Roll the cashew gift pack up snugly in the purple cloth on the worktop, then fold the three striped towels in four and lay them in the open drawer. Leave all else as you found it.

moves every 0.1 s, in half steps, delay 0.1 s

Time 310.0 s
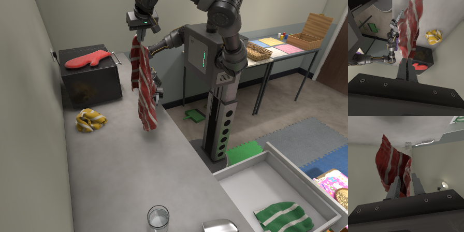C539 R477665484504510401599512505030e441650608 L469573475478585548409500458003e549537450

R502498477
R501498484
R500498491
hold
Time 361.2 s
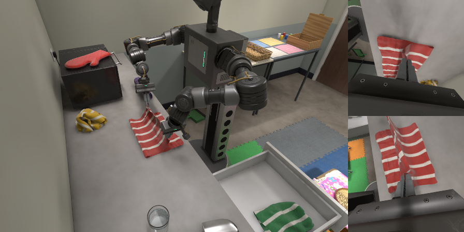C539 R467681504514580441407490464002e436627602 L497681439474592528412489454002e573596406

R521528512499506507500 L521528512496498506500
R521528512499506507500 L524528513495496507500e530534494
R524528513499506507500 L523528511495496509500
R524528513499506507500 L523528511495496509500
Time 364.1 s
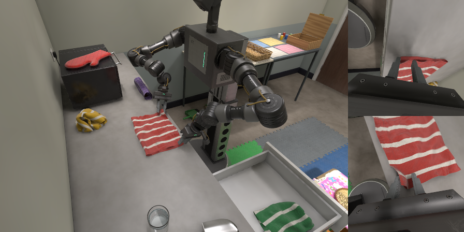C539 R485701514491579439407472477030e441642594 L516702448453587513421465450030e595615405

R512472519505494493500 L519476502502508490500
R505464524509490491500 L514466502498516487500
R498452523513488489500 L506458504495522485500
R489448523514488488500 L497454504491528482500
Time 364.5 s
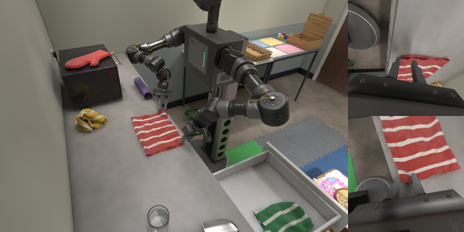C539 R487696518497581442407477472030e439636595 L520697448460590516416470454030e596612405

R481446520513488491500 L488452504489530483500
R477450520515486495500 L479452503488532484500
R472452520514484497500 L474456506488532486500
R469458522513482500500 L468464511490534489500e422454505
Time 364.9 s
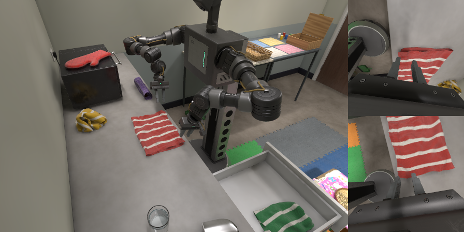C539 R484685522507587450409486462030e435622598 L518687449473595516406478474030e585605405

R464464527513480503500 L461470515489536492500
R463470529512478507500 L455474518490536494500
R461474530511476508500 L452476521491536495500
R460472528511476508500e497444526 L450474520491536495500
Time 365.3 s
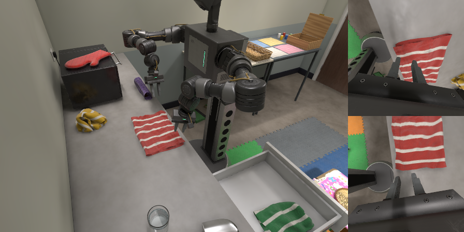C539 R477678527511591460415488449030e434613604 L511681452483597515401483499030e569597406

R459472529512478510500e500434522 L452476519491536495500
R460472531512478510500e502438521 L452476519491536495500
R461472530511478508500e505440520 L454476520491536495500
R461472530511478508500e510436515 L452476519491536495500
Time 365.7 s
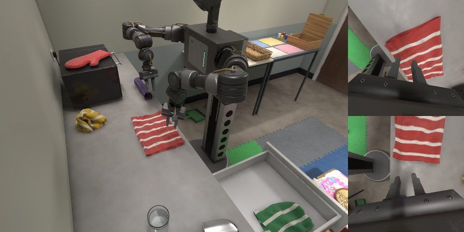C539 R469672533511594468425487435030e434602608 L501676456490599512404487525030e554591411

R459472529512478510500e509442513 L452476519491536495500
R464476527511480508500e507460510 L459478516492532497500
R470480521508484507500e508462507 L464482513494526496500
R478484515506488504500e509464505 L473488509496520497500
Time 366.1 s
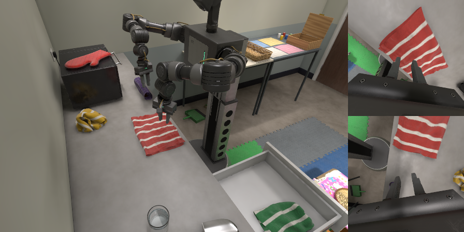C539 R461667539510597477437489424030e435591612 L491672459495600508413492548030e541585418

R485488510504492504500e508468503 L481490507496514497500
R492494506e505482502 L491494504497508499500
R499496503501498502500 L496498502
R501500502
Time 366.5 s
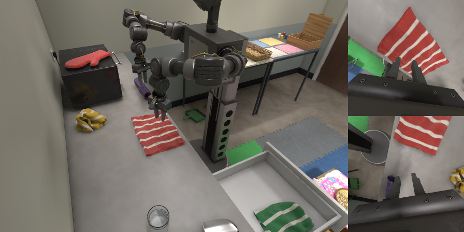C539 R458664541508598481442489419030e437585613 L487670461498600506418495557030e536583422

hold
hold
hold
L498506505500504500540
L495514509498510501540
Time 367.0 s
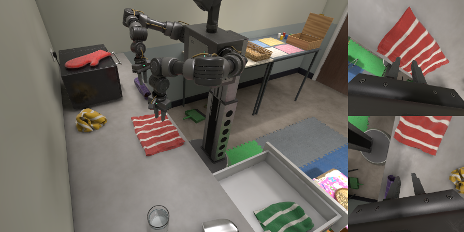C539 R458664541508598481442489419030e437585613 L487670461498600506418495557030e536583422

L492526515498516501540
L487534520497522499540e467510519
L486544525497528499540
L481552529496534500537
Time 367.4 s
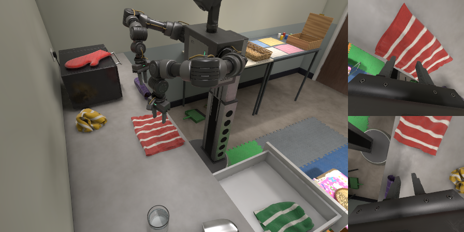C539 R458664541508598481442489419030e437585613 L486674464498600505424495565061e532585424

L480556532496536500500
L481556534496538500500
L482556531496538500500
L482556531496536500500
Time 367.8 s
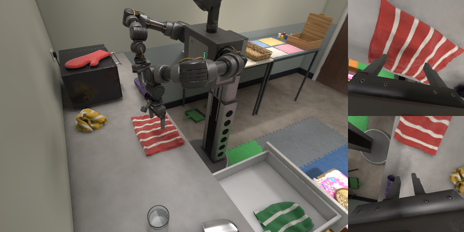C539 R458664541508598481442489419030e437585613 L482685470500600502443498582098e522590429

L484558526496528500500
L489560519497518499500
L495558509
L498550505e487530509
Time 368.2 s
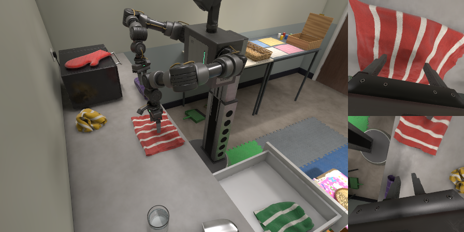C539 R458664541508598481442489419030e437585612 L479697475501600500460501592098e514598435

L499536503
L501526502
hold
L500506500
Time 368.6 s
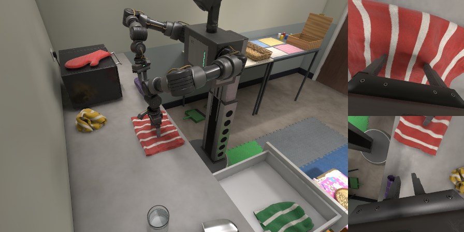C539 R458664541508598481442489419030e437585612 L478705476501600500461501592098e512603436

hold
L500500500
hold
L501500502
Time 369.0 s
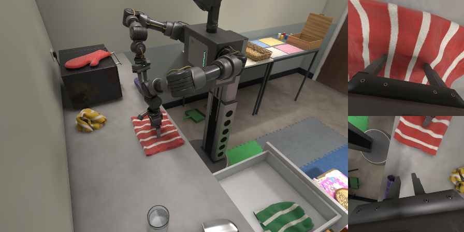C539 R458664541509598481442489419030e437585613 L478706476500600500461500592098e512604436

L500502500
L500506500
L500506500
L502506499
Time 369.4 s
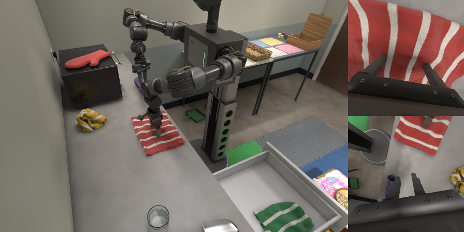C539 R458664541509598481442489419030e437585613 L478706476500600500461500592098e512604437

L502504499
hold
hold
L502504499500502500492
hold
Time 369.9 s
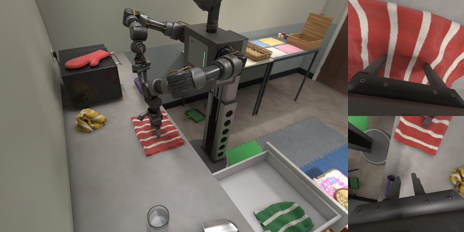C539 R458664541508598481442489419030e437585613 L478707476500600500461500592098e512604436

hold
L500506500497500499492
hold
L500506500499500498492
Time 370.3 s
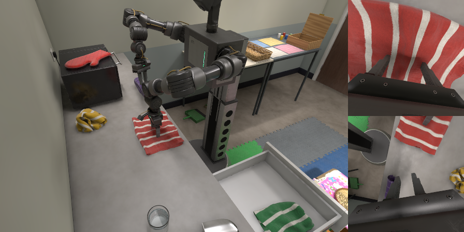C539 R458664541508598481442489419030e437585613 L478707476500600500461500592082e512604436

hold
L501506497500500500492
hold
L501504497497500499492
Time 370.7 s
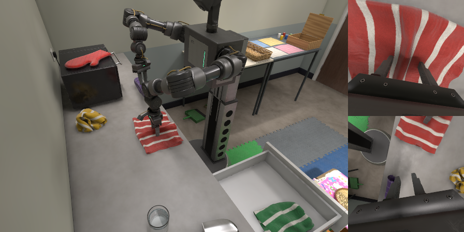C539 R458664541508598481442489419030e437585613 L478707476500600500461500592067e512605436

L501506497
L501506497500500500492
hold
L501506497499500498492
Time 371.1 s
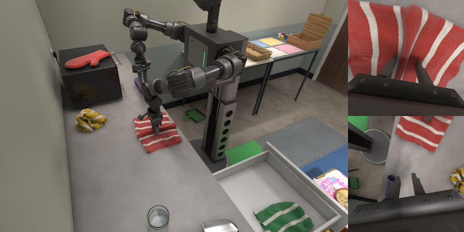C539 R458664542508598481442489419030e437585613 L478707476500600500461500592052e512605436

hold
L502506499499500498492
hold
L501506497500500500492
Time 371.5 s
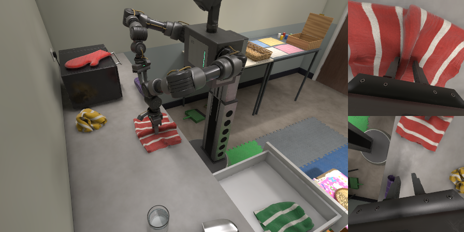C539 R458664541508598481442489419030e437585613 L478707476500600500461500592037e512605436

hold
L501506497498500501492
hold
L502506499499500498492
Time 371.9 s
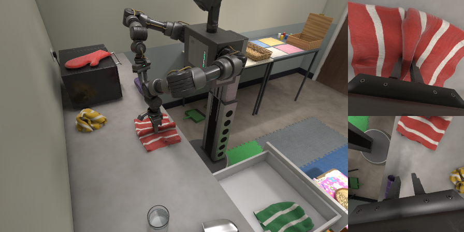C539 R458664541508598481442489419030e437585613 L478707476500600500461500592022e512605436

hold
L502506499500500500494
hold
hold
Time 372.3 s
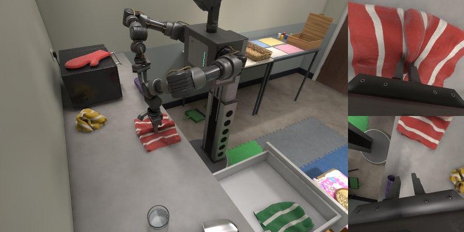C539 R458664541508598481442489419030e437585613 L478707476500600500461500592013e512605436

L501506497
L501506497499500498495
hold
hold
hold
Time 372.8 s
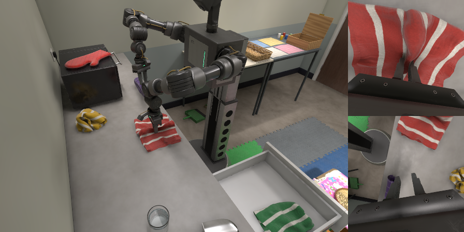C539 R458664541508598481442489419030e437585613 L478707476500600500461500592012e512605436

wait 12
L502504499
hold
L501502497
L501500497
L502498499
L500492500
L500486500
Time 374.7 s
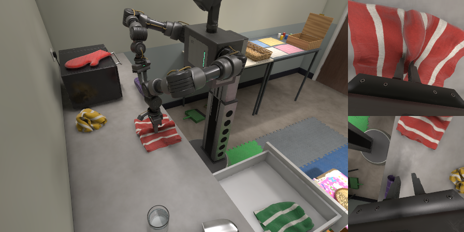C539 R458664541509598481442489419030e437585613 L479706476500600500461501592012e512604436

L500476500
L501468502
L500462500
L500458500
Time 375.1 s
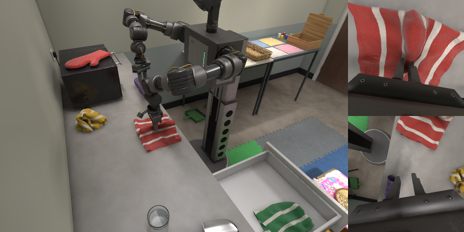C539 R458664541509598481442489419030e437585613 L478701476500600500461500592012e512601436

L500456500
L501458502
L500468500
L500478500
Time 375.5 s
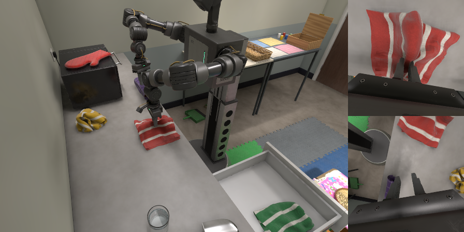C539 R458664541509598481442489419030e437585613 L479693476500600500462501592012e514596436

L500488500
L500494500
hold
hold
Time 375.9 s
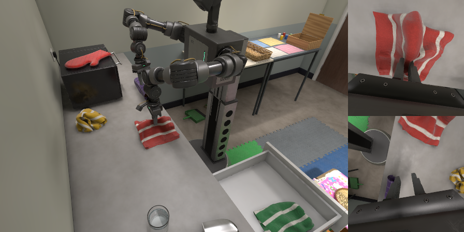C539 R458664541509598481442489419030e437585613 L478691476500600500462501592012e515593435

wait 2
L500494500
L500486500
L500474500
L500466500
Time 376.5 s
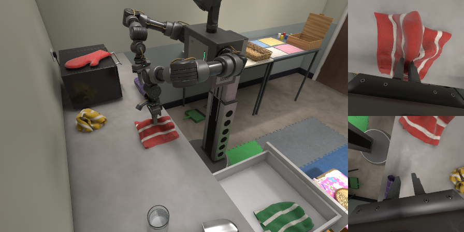C539 R458664541509598481442489419030e437585613 L478689476500600500462501592012e515593435

L502456499
L503450501e511460504
L502446499500498500500e515460499
L504446498503496501500e519462497
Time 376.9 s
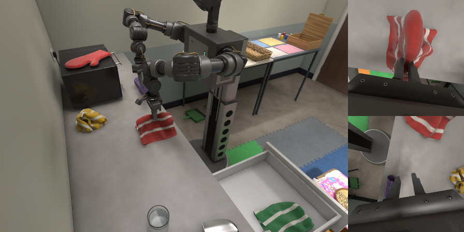C539 R458664541509598481442489419030e437585613 L479681476500600500462501592012e517587435

L507448496503494501500
L509448496503494501500
L509454496503494501500
L507462496503494501500
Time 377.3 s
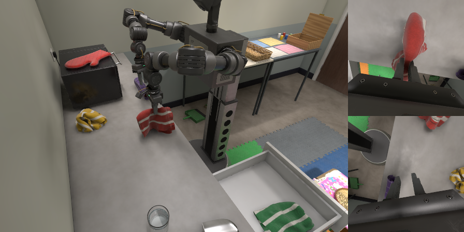C539 R458664541509598481442489419030e437585613 L480671475500600501459499591012e521580434

L506472499503494501500
L505480497
L504488498
hold
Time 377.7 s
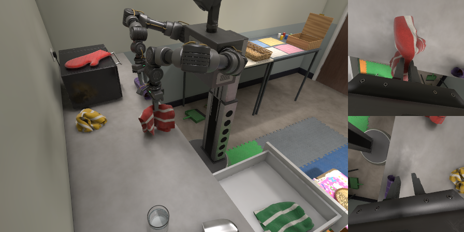C539 R458664541509598481442489419030e437585613 L481664474499600503455497589012e525576433

hold
hold
hold
hold
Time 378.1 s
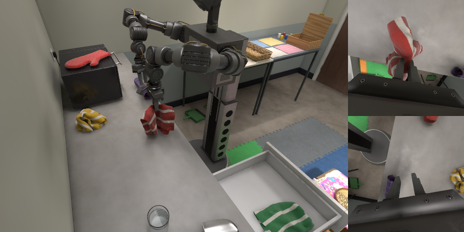C539 R458664541509598481442489419030e437585613 L481664474499600503455497589012e525576433

hold
hold
hold
hold
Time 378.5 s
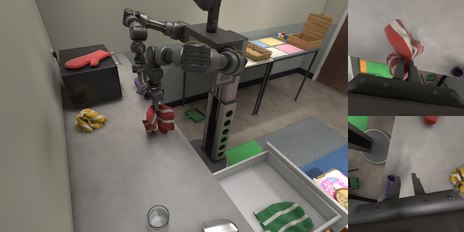C539 R458664541509598481442489419030e437585613 L481664474499600503455497589012e525576433

hold
hold
hold
hold
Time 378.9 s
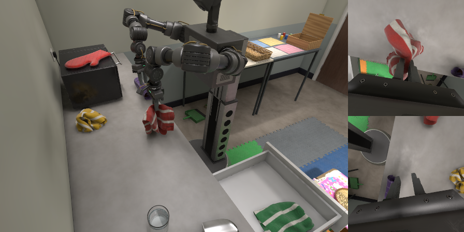C539 R458664541509598481442489419030e437585613 L481664474499600503455497589012e525576433

hold
hold
hold
hold
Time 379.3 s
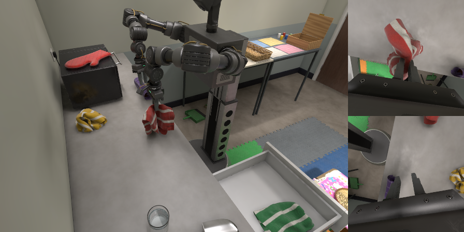C539 R458664541509598481442489419030e437585613 L481664474499600503455497589012e525576433

hold
hold
hold
hold
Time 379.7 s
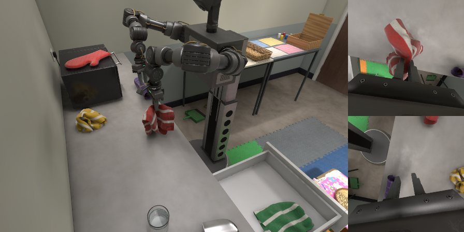C539 R458664541509598481442489419030e437585613 L481664474499600503455497589012e525576433

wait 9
R499498498498500496530 L500496500500496500500
R499498498496502496500 L500494500500490500500
R498498496492504493500 L498490501502484499500
R497496495489506492500 L496486502502480499500e505482506
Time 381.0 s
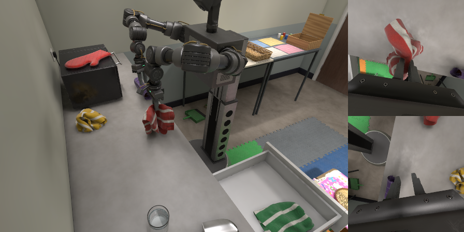C539 R458664541510597480441489420034e436585614 L481663474499600503452497588012e525576433

R498494492486508489500 L496482502502476499500e506470513
R498492492483510488500 L496480502502472499500e509472509
R498494492482510486500 L498480501502468499500
R497494490482510486500 L497480499502468499500
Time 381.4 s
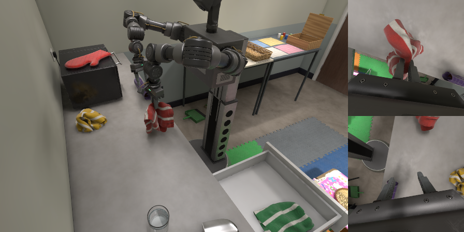C539 R457663539515594470437486424060e435589620 L480660474499600504439496579012e526572434

R496492488482510486500 L495480498502468499500
R496492488482510486500 L496480500502470499500
R496492491481510485500 L496478500502470499500
R496492493481510485500 L496478502502468499500
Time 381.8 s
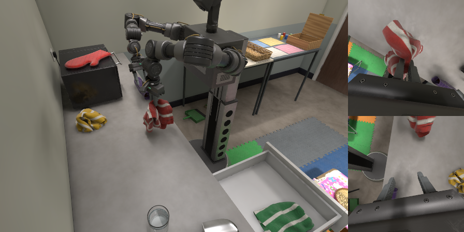C539 R457662537521588458430484430060e435595628 L479656474499600505423496564012e527570434

R496492493482510486500 L496480502502468499500
R497492490482510486500 L496480502502468499500
R496490488481510485500 L497480499502468499500e510478506
R497488486481510485500 L497480499502468499500e512470510
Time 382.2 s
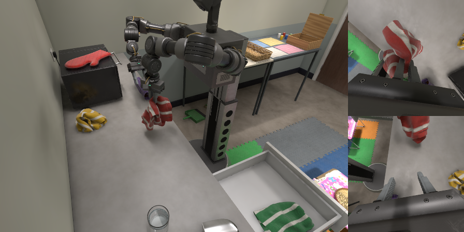C539 R456661536526581448425483437060e435601635 L479653475498600506412496548012e528569434

R497486486484508486500 L496480500504470498500e510476506
R498486483483506484500 L496482502504470500500e509490500
R499484480483506484500 L497482499504470500500
R500484478485506483500 L497482499505468497500
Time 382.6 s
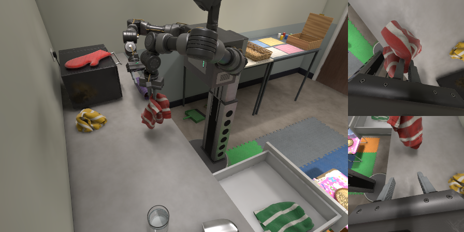C539 R455658533531570436419484444060e436607640 L478648475497600507403496525012e530565435

R498480479485506483500 L496482500505468497500
R497482481485506483500 L496484500505468497500
R497484481485506483500 L496484502506470499500
R499484480485506483500 L496482502506470499500
